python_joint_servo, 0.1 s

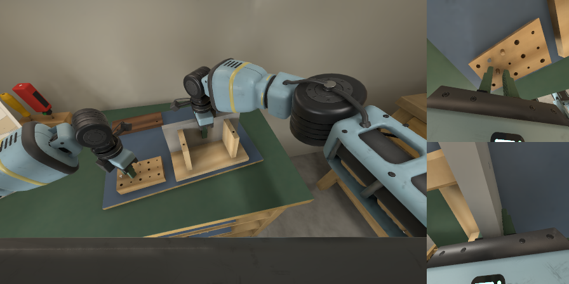R joints 109 -6 -107 49 102 -78 125, 569 38 87, 0 0 -100, 95 32 0, 18. L joints 68 55 -56 118 70 -99 28, 412 280 63, 0 0 -100, -44 -90 0, 22. Torso joints 468. Base. Head 0 50. Camera 149 0 533, 64 0 -77, 0 -100 0
right.servo_j([1.910, -0.105, -1.871, 0.863, 1.785, -1.355, 2.188])
right.gripper.move(0.018)
left.servo_j([1.181, 0.963, -0.977, 2.055, 1.221, -1.726, 0.489])
left.gripper.move(0.022)
torso.move(0.468)
base.move(0.000, 0.000, 0.000)
head.move(-0.001, 0.873)

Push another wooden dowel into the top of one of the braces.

right.servo_j([1.906, -0.095, -1.870, 0.879, 1.783, -1.343, 2.194])
right.gripper.move(0.040)
left.servo_j([1.182, 0.963, -0.977, 2.056, 1.221, -1.727, 0.490])
left.gripper.move(0.000)
